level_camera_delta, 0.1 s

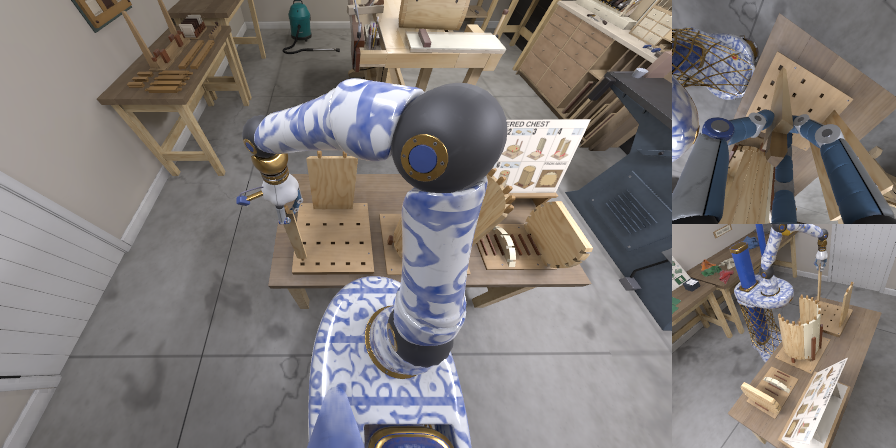R -135 520 360, 0 100 0, 0 0 100, 6, tips 0 -20 146, 5 3 147, -6 4 146. Base. Head 0 58. Camera 861, 0 85 53, 100 0 0

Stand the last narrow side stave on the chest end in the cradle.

R500498500500500500502t500517492i481488485m518489486 B500500500
